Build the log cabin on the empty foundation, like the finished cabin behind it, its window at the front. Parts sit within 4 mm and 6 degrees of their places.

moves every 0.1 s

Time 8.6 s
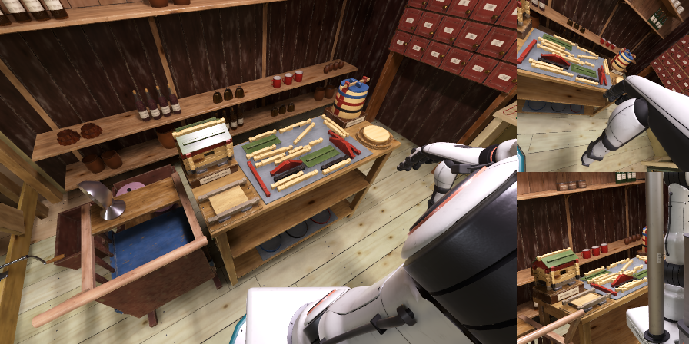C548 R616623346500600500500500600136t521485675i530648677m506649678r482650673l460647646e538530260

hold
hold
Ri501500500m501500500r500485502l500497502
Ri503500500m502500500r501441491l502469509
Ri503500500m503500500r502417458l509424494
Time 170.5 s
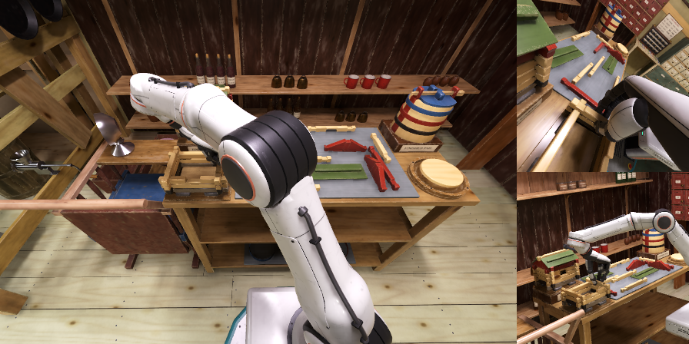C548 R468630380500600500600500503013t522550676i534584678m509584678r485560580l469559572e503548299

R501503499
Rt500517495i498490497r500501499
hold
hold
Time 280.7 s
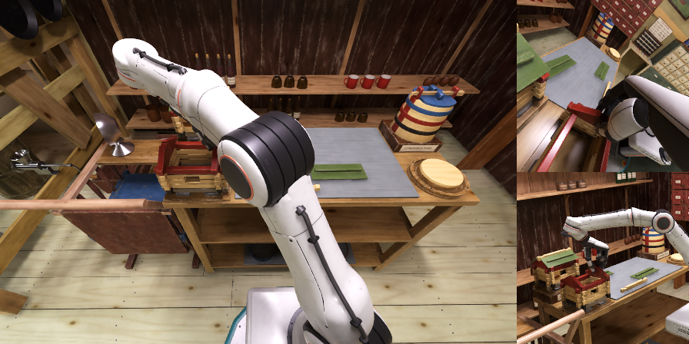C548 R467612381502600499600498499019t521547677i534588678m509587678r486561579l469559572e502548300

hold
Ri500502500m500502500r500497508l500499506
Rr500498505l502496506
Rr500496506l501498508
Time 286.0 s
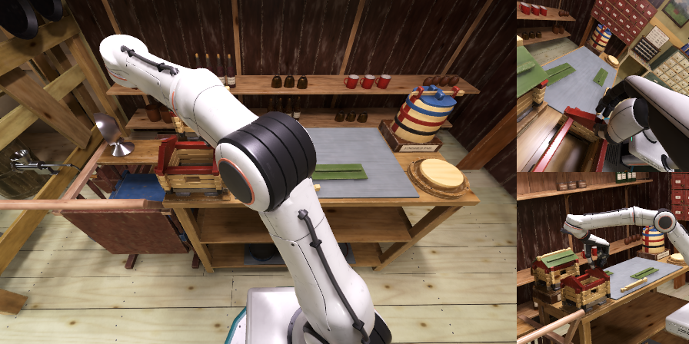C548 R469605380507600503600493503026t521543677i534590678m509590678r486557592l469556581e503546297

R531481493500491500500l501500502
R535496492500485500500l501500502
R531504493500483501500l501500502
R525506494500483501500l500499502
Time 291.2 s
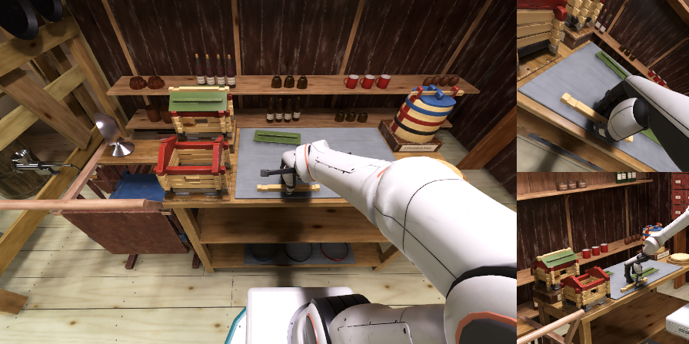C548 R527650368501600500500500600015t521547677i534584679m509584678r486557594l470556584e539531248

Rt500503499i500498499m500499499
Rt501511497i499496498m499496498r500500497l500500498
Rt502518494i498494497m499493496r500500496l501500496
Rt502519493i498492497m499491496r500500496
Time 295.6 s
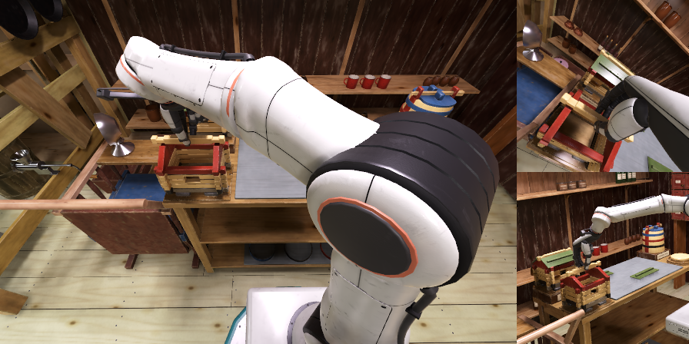C548 R447604381499600501499499600013t521549676i534583678m509583678r486561580l469559572e525532274

R501508499
R501508500
R501506500
R501503499
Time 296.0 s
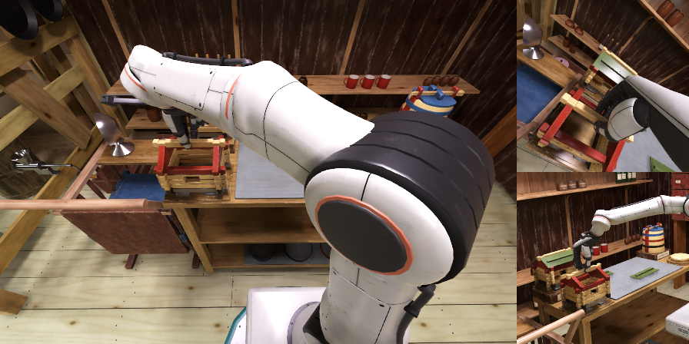C548 R446607381499600500499500600012t521549676i534583678m509583678r486561580l469559572e525532274

R501501499
hold
hold
Rt500509497i499495498m500496498
R501500499500500499500t500501500i500499500m500499500
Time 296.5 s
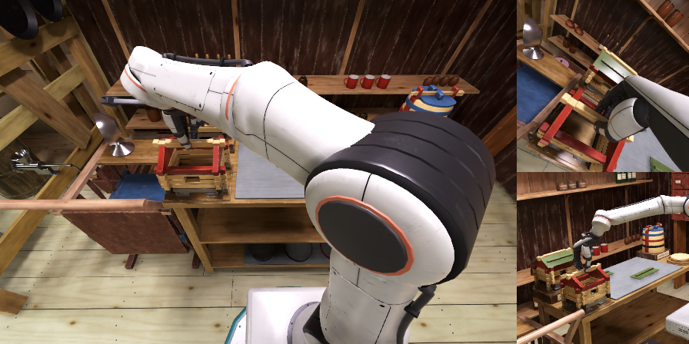C548 R446607381499600501499499600013t521549676i533583678m509583678r486561580l469559572e525532274

Rt500499500i500501500m500501500
Rt500499500i500502500m500502500
Rt500498500i500502500m500502500
Rt500498500i500503500m500503500
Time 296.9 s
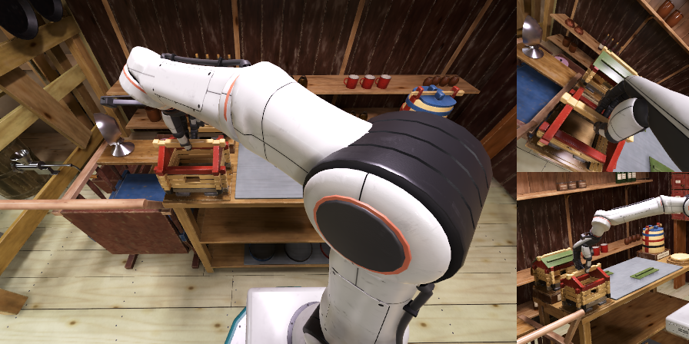C548 R447608381500600500499500600017t521547677i534586678m509586678r486561580l469559572e524532274

Rt500495500i500505500m500505500r500497504l500500503
Rr500496505l500498505
R501498499r500497509l501497509
Rt501499500r500500506
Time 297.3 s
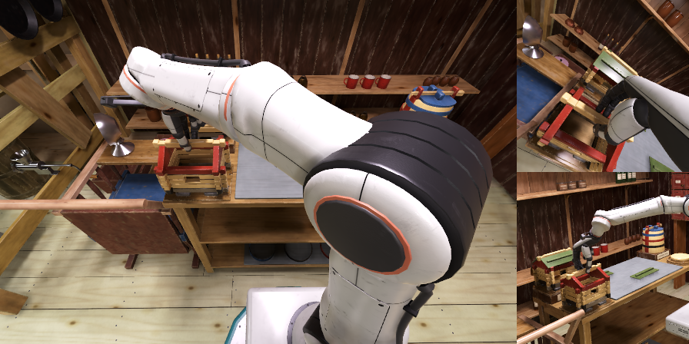C548 R447608381500600500499500600027t521542677i534590678m509590678r486557586l469557578e524532274

R502498499r500500504l500500504
Rr500500503l500500503
Rr500500503
Rr500500503
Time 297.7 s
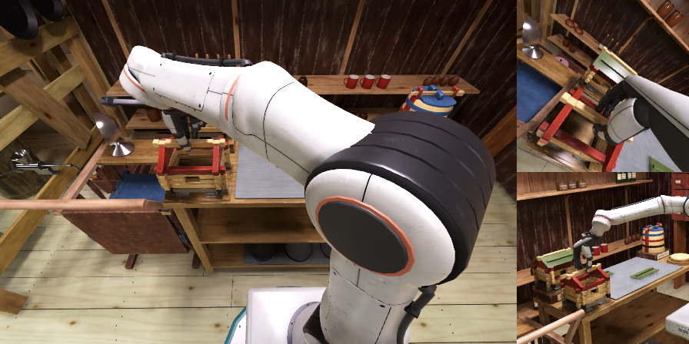C548 R447607380500600501499499600027t521542677i534590678m509591678r486557591l469556583e525532274

R501494499r500500502l501500501
R501485499
R502479498r500500501
R502479498
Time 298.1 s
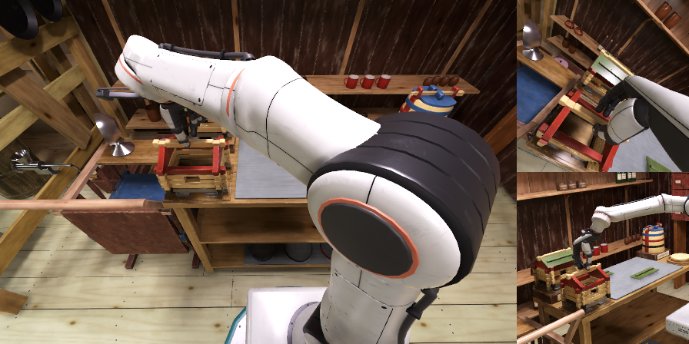C548 R447603380500600501499499600027t521542677i534591678m509591678r486557593l470556584e525532273

R501484499
R501493500
R501498500
hold
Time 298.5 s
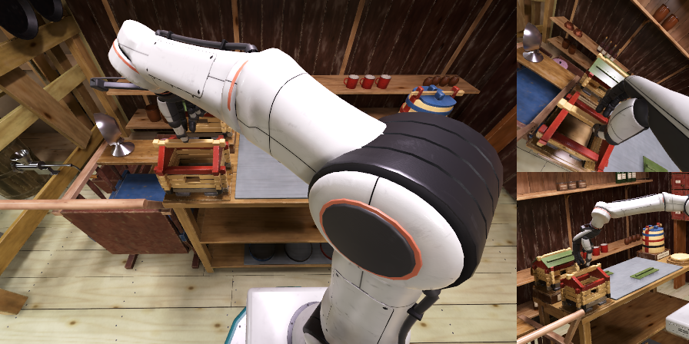C548 R447598380500600500499500600027t521542677i534591678m509591678r486557594l470556584e525532273

hold
Rt500498501i500503501m500499500
Rt500487503i499517504m499489492
Rt500467503i497537503m498474467
Rt500454500i493544499m499475446
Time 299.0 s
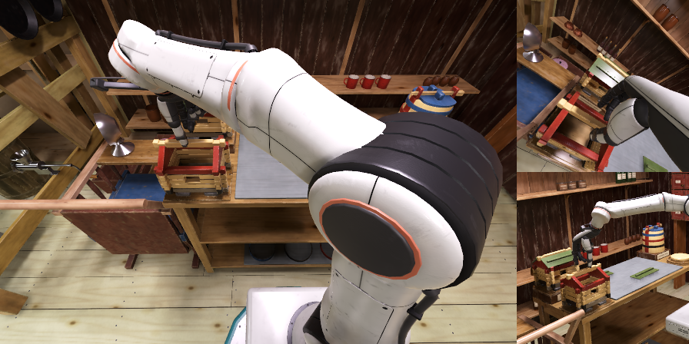C548 R447598380500600500499500600054t521519680i532619682m507569654r486557594l470556584e525532273

R501499499t501462497i490538494m500488445
Rt500474495m501497464
Ri495509497m501499485
Rm501499494
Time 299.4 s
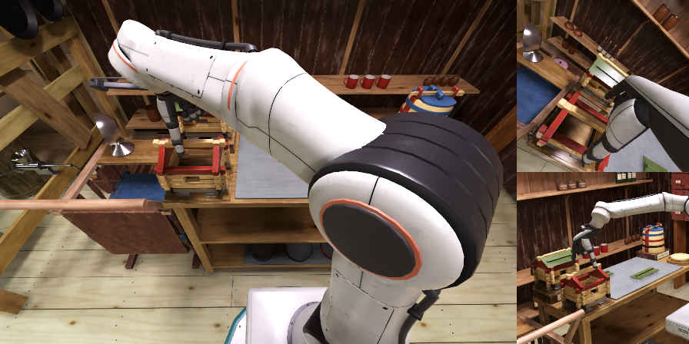C548 R447598380500600500499500600098t521485675i522648676m508562608r486557594l470556584e525532273

hold
hold
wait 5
R511497500t500510501i500496501
R522497501t500516502i499491502
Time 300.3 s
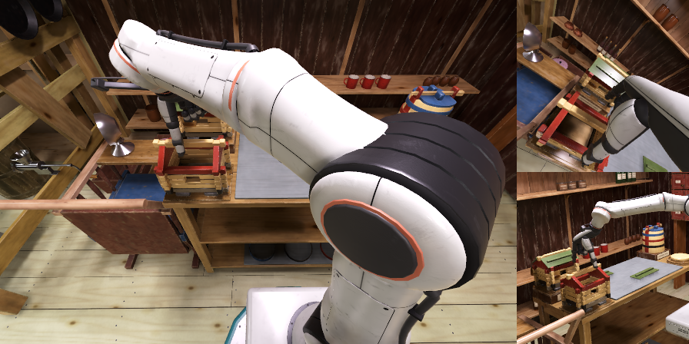C548 R447598380500600500499500600099t521485675i522648676m509562606r486557594l470556584e526532273

R535502502t500516501i500490501
R544510502t500513500i500488500
R551514503t500512500i500489500
R553515503t500513500i500488500
